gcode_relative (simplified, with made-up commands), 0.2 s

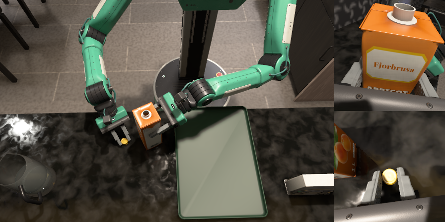R 627 -363 18, 53 31 -79, 49 -87 -1, 26. L 624 -258 144, 41 -86 -30, -90 -43 -1, 68. Camera 943 -196 867, -46 0 -89, 2 100 -1

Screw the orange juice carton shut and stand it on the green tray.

T1 G91 G1 X-0.3 Y-0.4 Z21.6 A0.0 B0.0 C0.0 S0.0
T2 G91 G1 X0.0 Y0.0 Z0.0 A0.0 B0.0 C0.0 S62.2
